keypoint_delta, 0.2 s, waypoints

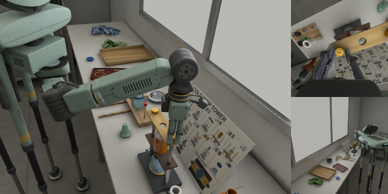R 107 512 530, 0 100 0, 1 0 100, 33. Base. Camera 785, 2 57 82, 100 -4 0

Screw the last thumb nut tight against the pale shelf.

R499500501526500506475500494 B500500500
